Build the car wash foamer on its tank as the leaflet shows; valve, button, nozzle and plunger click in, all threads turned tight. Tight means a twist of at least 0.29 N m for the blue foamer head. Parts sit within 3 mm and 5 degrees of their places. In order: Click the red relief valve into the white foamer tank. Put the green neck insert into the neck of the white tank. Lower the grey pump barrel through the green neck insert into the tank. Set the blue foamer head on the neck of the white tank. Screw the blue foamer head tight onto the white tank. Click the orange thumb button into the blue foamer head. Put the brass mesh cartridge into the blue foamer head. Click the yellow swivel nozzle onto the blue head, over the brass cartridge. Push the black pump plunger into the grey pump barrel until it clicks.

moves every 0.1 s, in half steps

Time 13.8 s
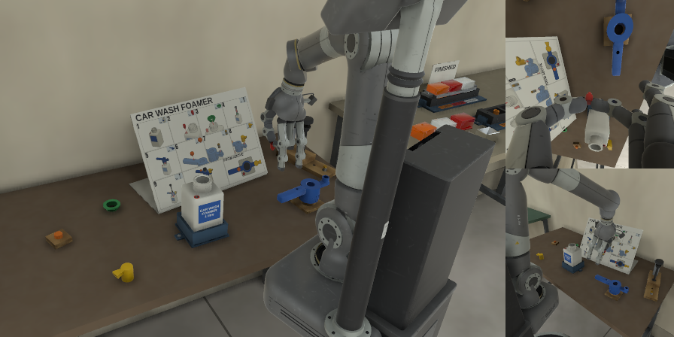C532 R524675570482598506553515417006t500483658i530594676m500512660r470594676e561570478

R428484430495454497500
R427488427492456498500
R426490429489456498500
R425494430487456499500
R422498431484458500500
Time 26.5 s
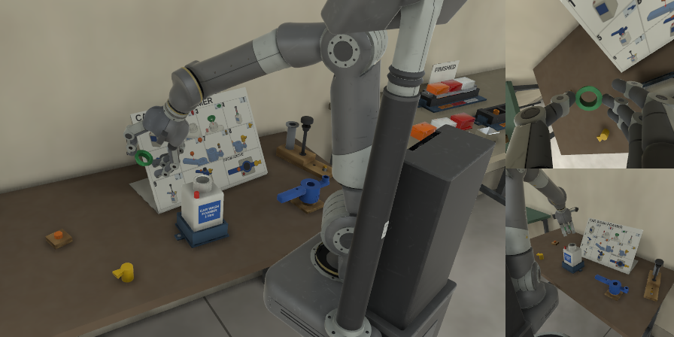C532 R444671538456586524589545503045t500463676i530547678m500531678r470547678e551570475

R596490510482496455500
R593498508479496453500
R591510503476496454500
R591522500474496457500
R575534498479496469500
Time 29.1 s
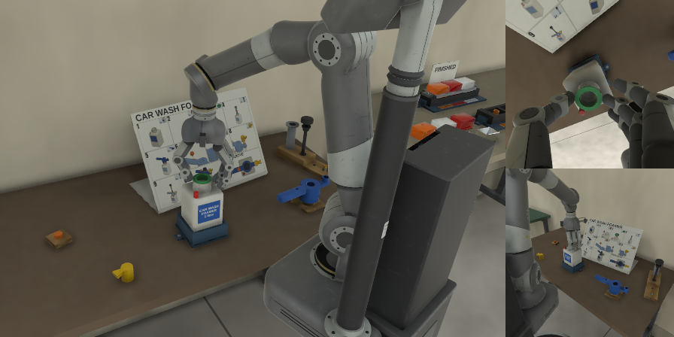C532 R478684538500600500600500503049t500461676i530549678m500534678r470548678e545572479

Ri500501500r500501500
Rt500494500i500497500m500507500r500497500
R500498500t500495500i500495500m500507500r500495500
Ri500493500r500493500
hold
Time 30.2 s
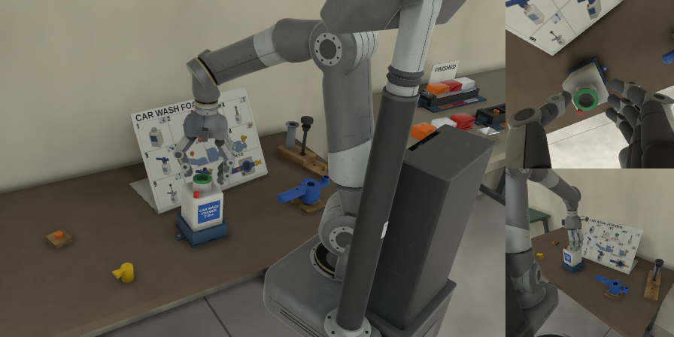C532 R480680541500600500600500503066t500455675i530543678m500544678r470543678e547571479

R550476585500490500500
R557484596498488499500
R559486597500488500500
R561488598500486500500
R561490598500484500500
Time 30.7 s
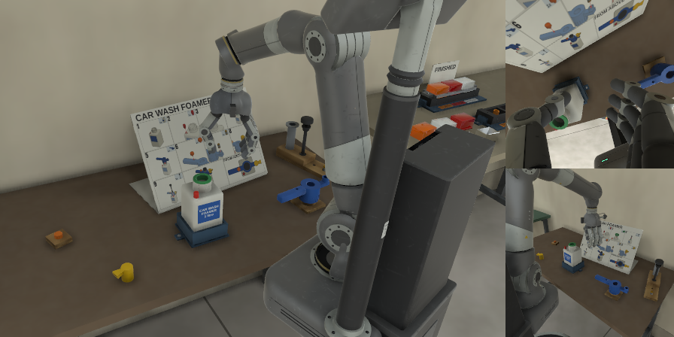C532 R496675566499600499599501514067t500454676i530544678m500545678r470544678e543573486

R560492600501484498500
R559492597503484499500
R559494597502482501500
R560496600500482500500
R558498599501482498500
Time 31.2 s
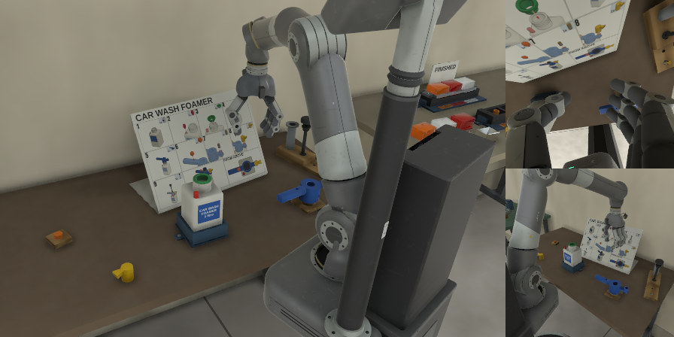C532 R512673594500600499595501530067t500454676i530544678m500545678r470544678e536579502

R559498597503482499500
R559498597502484501500
R561500598502484501500
R560504600502484501500
R559506597502484501500
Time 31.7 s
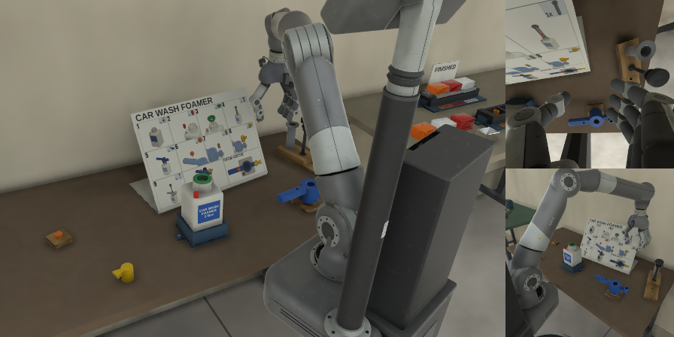C532 R529673621500600499589501545067t500454676i530544678m500545678r470544678e536591524

R558508599503486499500
R559512597503486499500
R553516587502488501500
R547520581502492501500
R538526566
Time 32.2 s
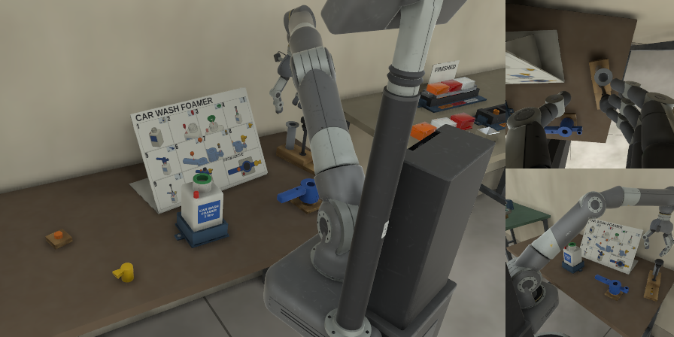C532 R544677646500600499583501556067t500454676i530544678m500545678r470544678e545613548

R527536546503498499500
R515528525
R504510509
R499500502500500500500
hold
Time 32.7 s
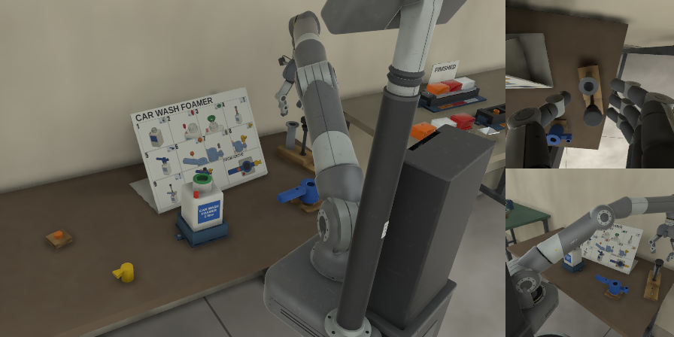C532 R548682653500600500582500557067t500454676i530544678m500545678r470544678e548622555

hold
R500498500
hold
R500504500
R498524499
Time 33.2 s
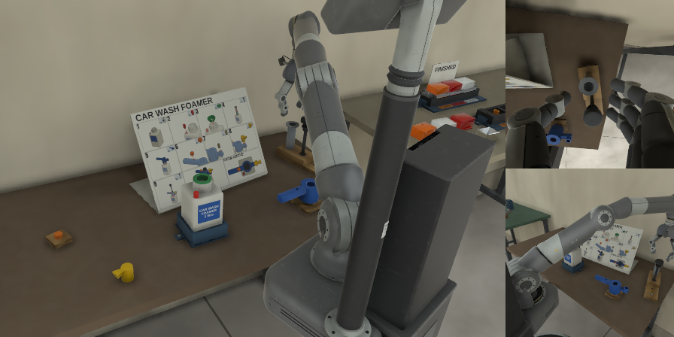C532 R548683653500600500582500557067t500454676i530544678m500545678r470544678e548622555

R497542498502500501500
R498546499
R500540500
R499536502
R497528501
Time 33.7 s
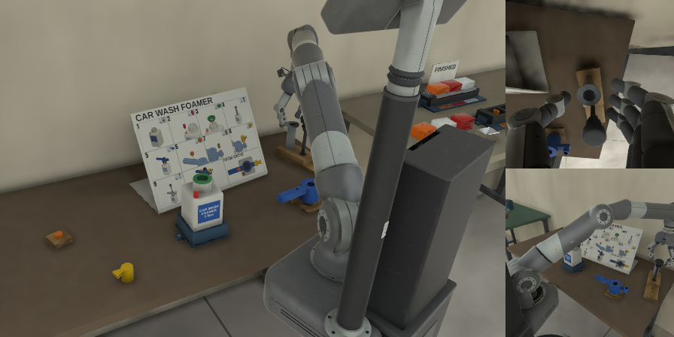C532 R548694653499600500582500557067t500454676i530544678m500545678r470544678e547622554

R498514499
hold
hold
hold
Rt500511500i500514500m500487500r500514500
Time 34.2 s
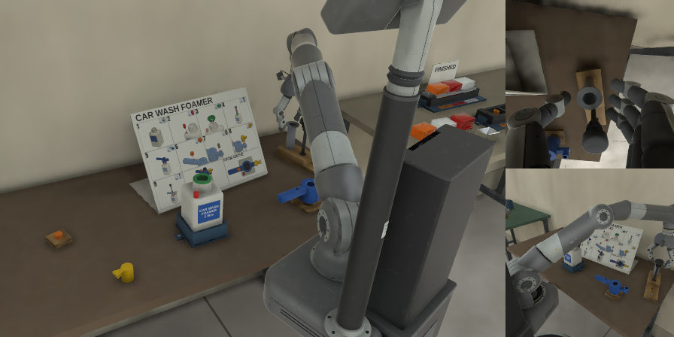C532 R548696653500600500582500557067t500454676i530545678m500544678r470545678e546621554

Ri500516500r500516500
Rt500510500i500514500m500487500r500514500
Rm500492500
hold
Rt500503500m500495500
Rt500504500m500493500
Rt500505500m500492499
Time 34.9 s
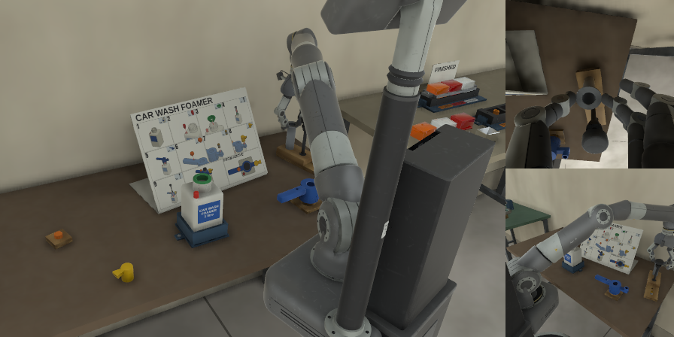C532 R548695653500600500582500557042t500464676i530560678m500530679r470560678e546621554

Rt500506500m500491499
Rt500508499m500490497
Rm500489496
hold
R500498500
R500486500
R500468500
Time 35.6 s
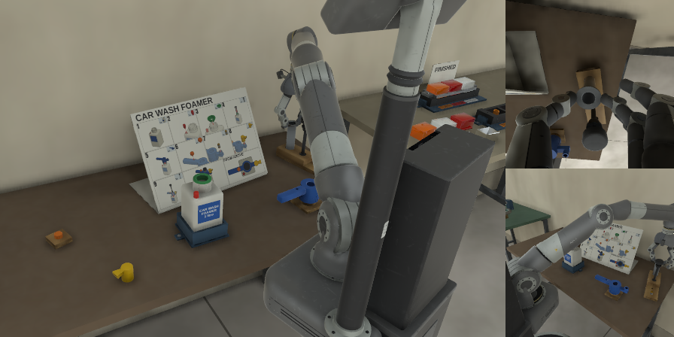C532 R547693653499600500582500557041t500465677i530560678m500529678r470560678e546621554

R501450498
R499438495501500498500
R487432479507500500500
R477428464513500501500e468412432
R472430449517500503500
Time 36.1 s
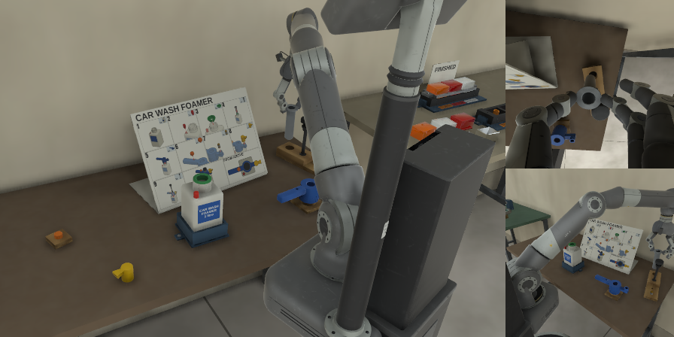C532 R544676647499600508582496557041t500465677i530560678m500529678r470560678e544610546

R469446442518500501500
R466456439520502502500
R462456431520502505500
R457458424522500506500
R454462417524500507500
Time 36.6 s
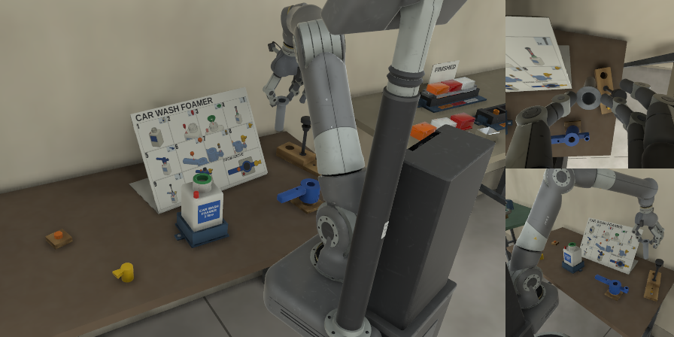C532 R535664631495596526583489555041t500465677i530560678m500529678r470560678e540584515

R447464409523502509500
R446466403518502508500
R446468403511500509500
R443470404504498509500
R443472404499500509500
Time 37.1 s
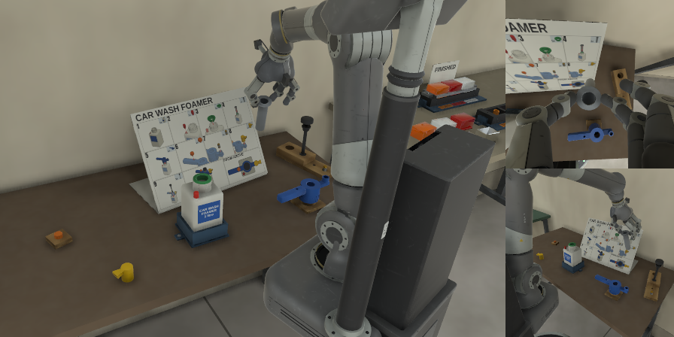C532 R518654603486590541585489552041t500465677i530560678m500529678r470560678e554571484

R443474404494500506500
R440476405490498506500
R439478406485500503500
R440480405478500498500
R439482406473500495500
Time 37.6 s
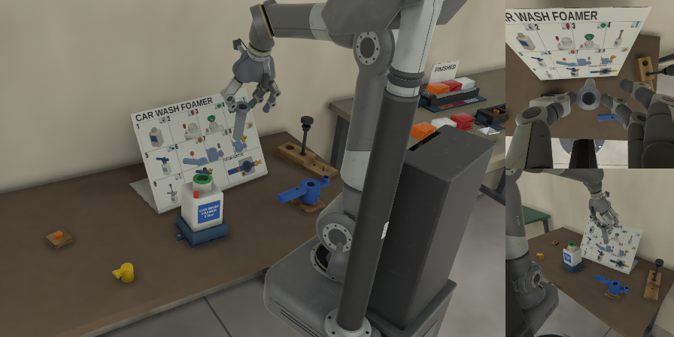C532 R501648576484594530585498553041t500465677i530560678m500529678r470560678e565570473

R439486406470500492500
R440488409470500487500
R438490408471500486500
R436496407472500484500
R437502405475500483500
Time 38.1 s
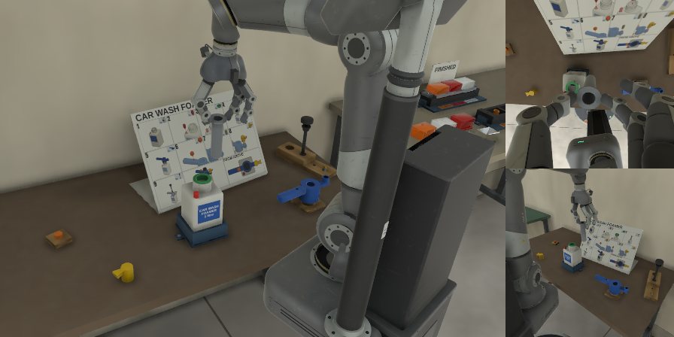C532 R485646550496600506585500553041t500465677i530560678m500529678r470560678e559570475

R445510416482500487500
R459520439
R476520462
R490512485
hold
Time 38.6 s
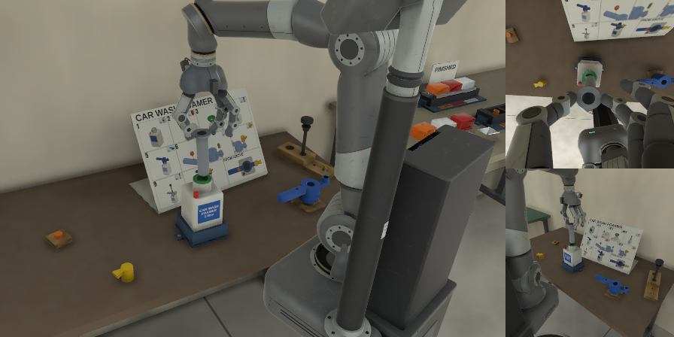C532 R477650538500600501585499553041t500465677i530560678m500529678r470560678e554570476

hold
hold
R501502498496500502500
R503506499495500504500
R504512500496500502500
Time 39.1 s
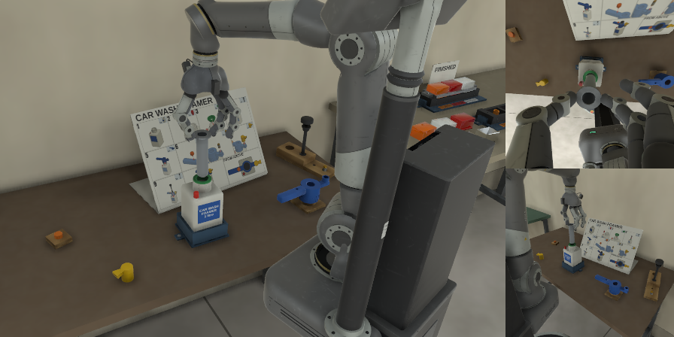C532 R478651538498600498585502552041t500465677i530560678m500529678r470560678e555570476

R503516499
R500518500499500502500
R500516500
R500510500
hold
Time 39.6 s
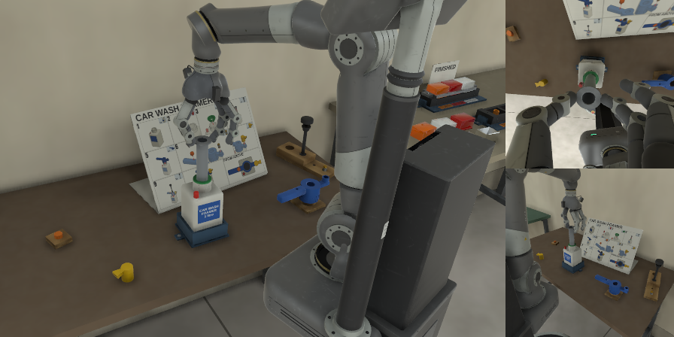C532 R478654538498600498585503552041t500465677i530560678m500529678r470560678e554570476

hold
hold
R500524500
R500550500
R500564500
R500568500
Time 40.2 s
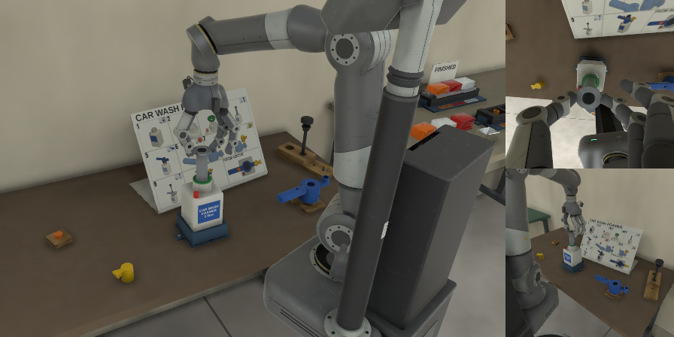C532 R478664538498600497585503552041t500465677i530560678m500529678r470560678e553571477

R500566500
R500558500
R503544499
R503532499
R500528500
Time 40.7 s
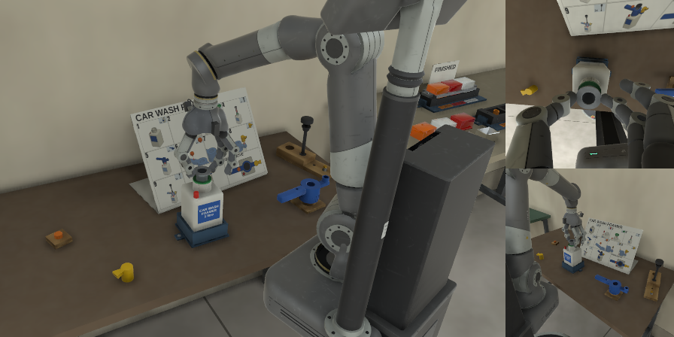C532 R478678537498600497585503552041t500465677i530560678m500529678r470560678e549571479

R500526500
R500514500
hold
R500500500
hold
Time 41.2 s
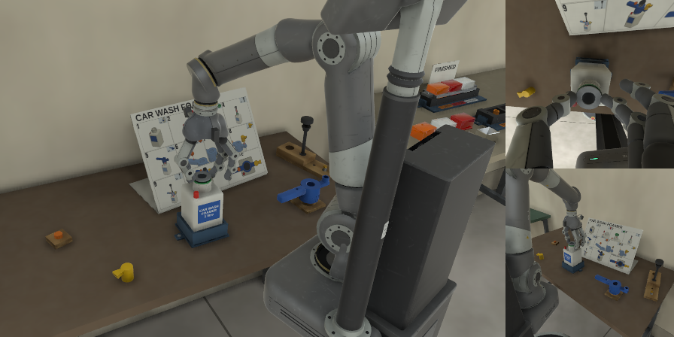C532 R478682538498600498585503552041t500465677i530560678m500529678r470560678e547572480

Rt500501499m500499500
Rt500500499m500499500
Rt500499500i500501500m500501500r500501500
R500498500t500498500i500503500m500501500r500503500
Ri500501500m500502500r500501500
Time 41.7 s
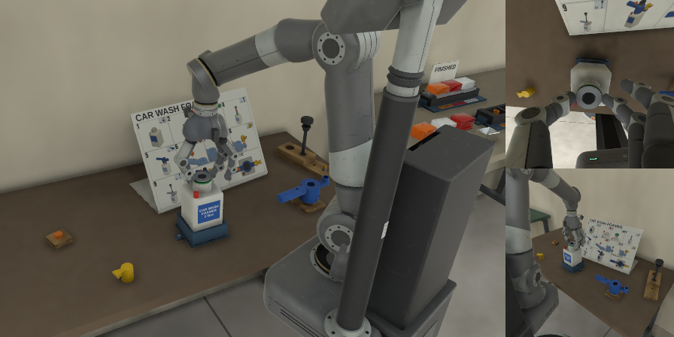C532 R478682538498600498585503552045t500463676i530561678m500531678r470561678e547572480

Ri500499500r500499500
Rt500494500i500496500m500506500r500496500
Rt500491500i500494500m500511500r500494500
Ri500492500r500493500
Rt500495499i500492500r500492500
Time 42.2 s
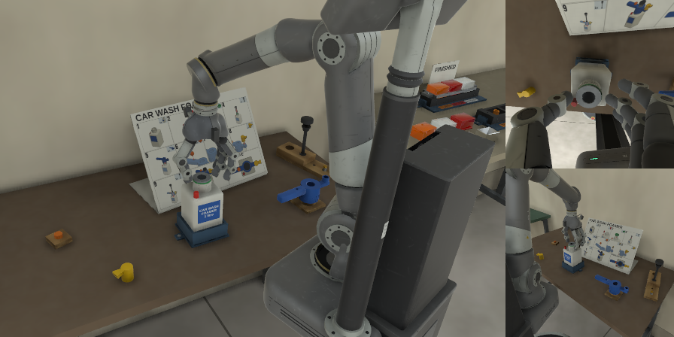C532 R478681538498600498585503552061t500456676i530556678m500540678r470557678e548572480

Ri500492500r500492500
R502496501t500493499i500501500m500508499r500501500
R508480510500494500500t500492500i500502500m500509500r500502500
R517462522502484501500i500501500r500501500
R534454541503472499500
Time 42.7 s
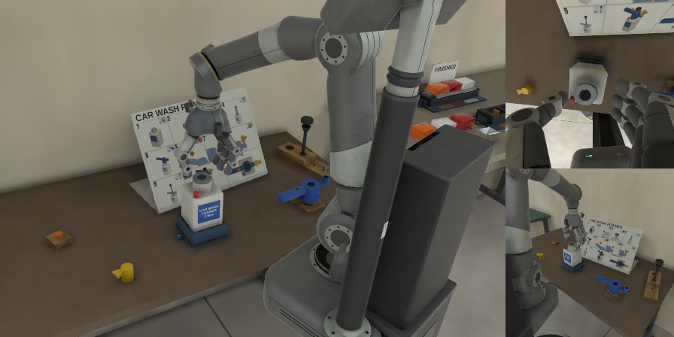C532 R479678539497600498583503555077t500449676i530553678m500549678r470553678e550571479

R551454555501462498500
R560456560500458500500r500499500
R567460560503456499500
R569466557503454499500
R572474556501454498500
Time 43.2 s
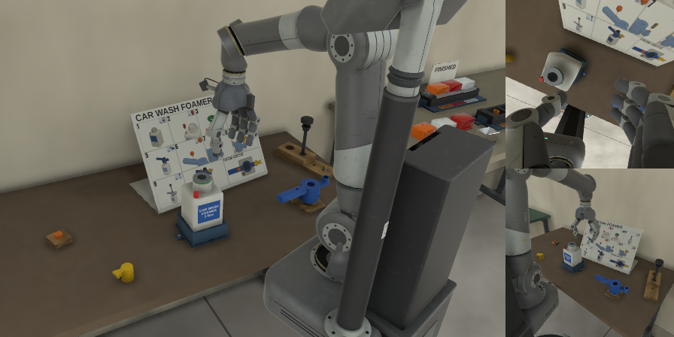C532 R496666555498600499553502585081t500447676i530552678m500551678r470552678e554571479

R574486552501454498500
R577498547501452498500
R579510544503452499500
R581522540503454499500
R582536534501454498500
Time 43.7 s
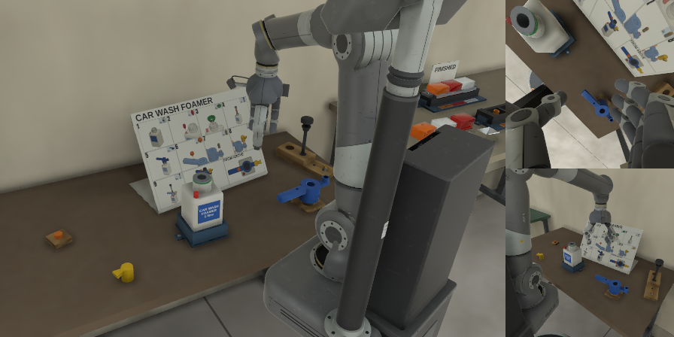C532 R518666568498600500511500599081t500446676i530552678m500551678r470552678e556571481

R581546531501456498500
R579554528501456498500
R577560522501458498500
R576568517501460498500
R575572514503460499500
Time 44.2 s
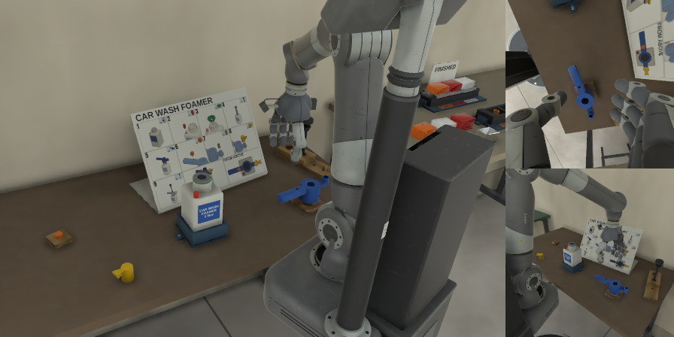C532 R540682575500600499470501595081t500446676i530552678m500551678r470552678e555572487

R573572510503462499500
R568570507501464498500
R555560505501470498500
R540544503500480500500
R522522499502490501500
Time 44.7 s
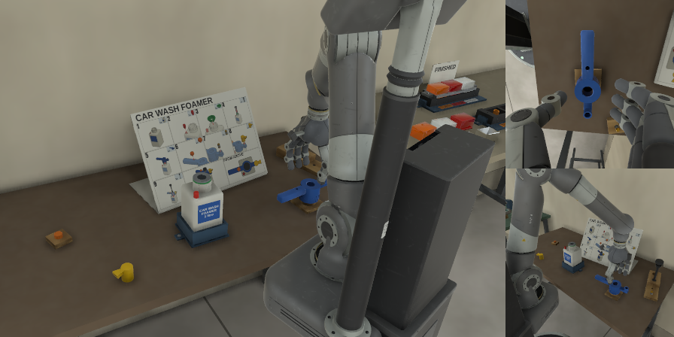C532 R557699577500600499443500582081t500446676i530552678m500551678r470552678e553574496

hold
R500498500501500498500
hold
hold
R501522498500498500500
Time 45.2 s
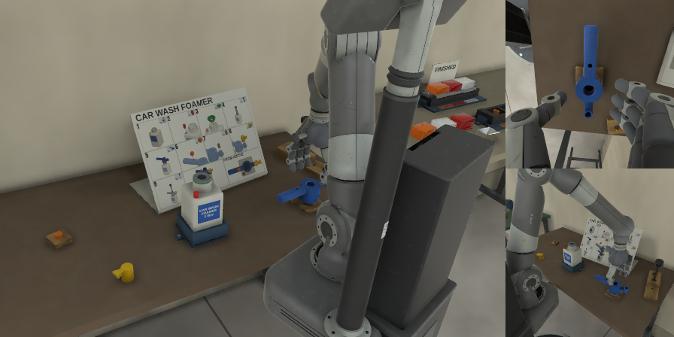C532 R557700577500600500441500581081t500446676i530552678m500551678r470552678e553574496

R503544499e481510528
R502550501
R500542500500498500500
R501536498
R500528500
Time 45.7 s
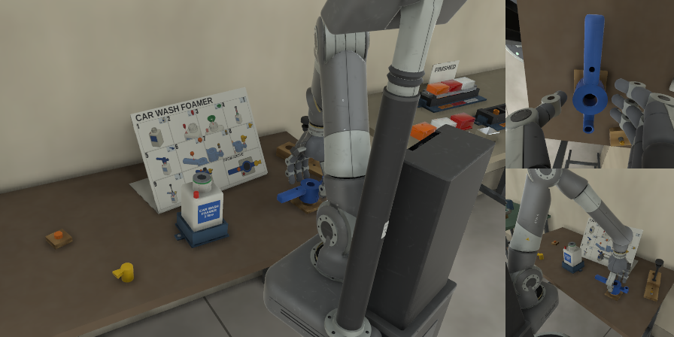C532 R558712577500600500440500580081t500446676i530552678m500551678r470552678e549577504

R500516500
hold
hold
Rt500504500i500496500m500496500r500496500
R500500500t500505500i500495500m500495500r500495500
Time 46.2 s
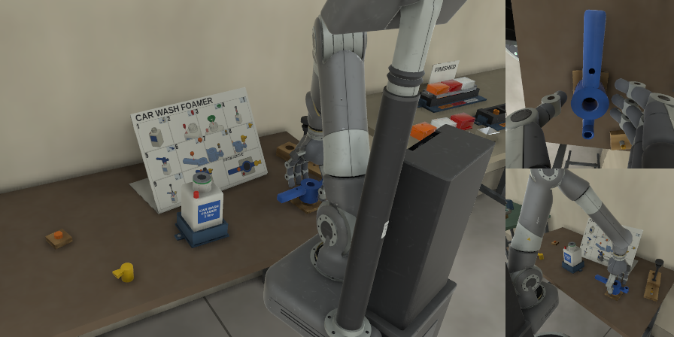C532 R558714577500600500440500580080t500447676i530551678m500551678r470551678e549577505

Rt500505500i500495500r500495500
Rt500505500i500495500m500495500r500495500
Rt500505500i500495500m500495500r500495500
Rt500505500i500495500m500495500r500495500
Rt500505500i500495500m500495500r500495500
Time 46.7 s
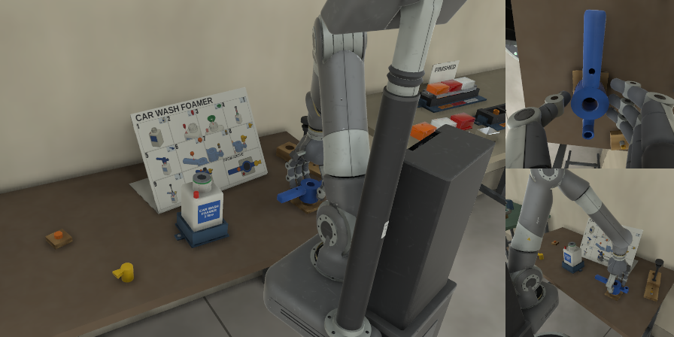C532 R558714577500600500440500580066t500454676i530544678m500543678r470544678e549577505

Rt500505500i500495500m500495500r500495500
Rt500505500i500495500m500495500r500495500
Rt500505500i500495500m500494500r500495500
Rt500499500i500495500m500499500r500495500
Rt500499500i500495500r500495500
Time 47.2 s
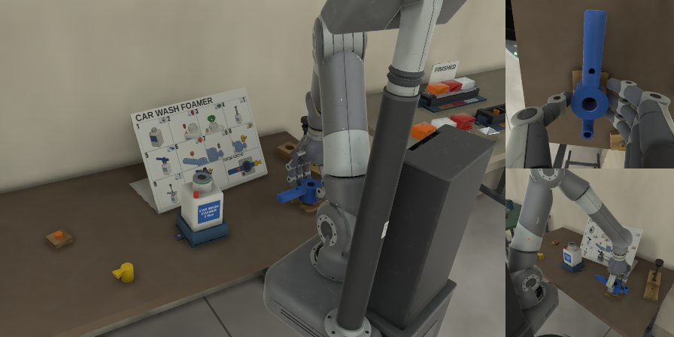C532 R558714577500600500440500580059t500458676i530537678m500540679r470537678e549577505

Ri500495500m500500499r500495500
Ri500495500r500495500
Ri500495500r500495500
Ri500495500r500495500
Ri500495500r500495500
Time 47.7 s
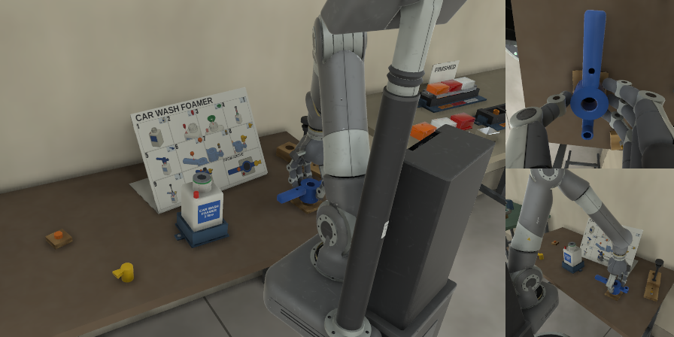C532 R558714577500600500440500580061t500456676i530530678m500541678r470530678e549577505

Ri500495500r500495500
Ri500495500r500495500
Ri500495500r500495500
Ri500495500r500499500
Rt500502500i500501500
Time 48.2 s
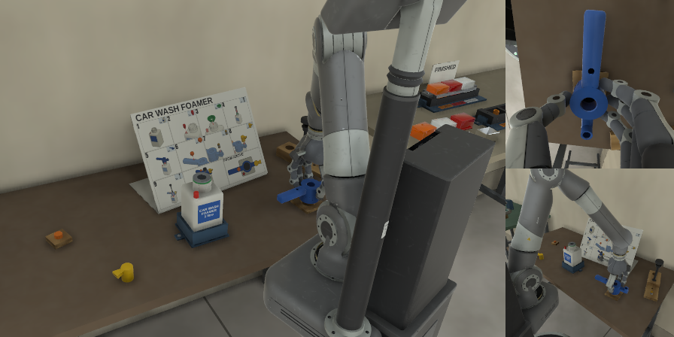C532 R558714577500600500440500580061t500456676i530524678m500540678r470524678e549577505

Rt500515497i500495498m500493499r500494498
Rt500529492i500488495m500486497r500486495
Rt500538487i500481493m500481496r500481493
Rt500535488m500480496r500481493
Rt500535488i500480493m500479495r500479493
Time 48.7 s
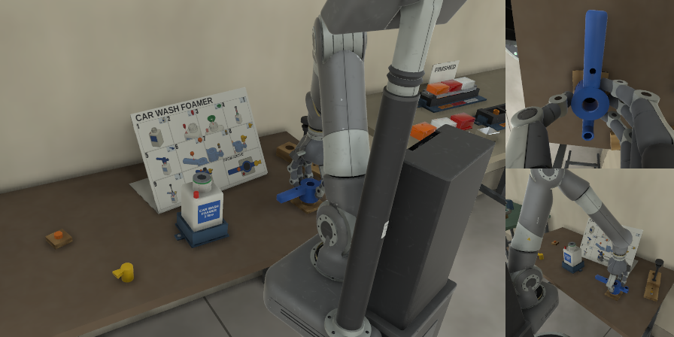C532 R558714577500600500440500580055t500460675i530523678m500539678r470524678e549578505

hold
hold
R500484500r500480493
R498468499
R493454496
R483448490
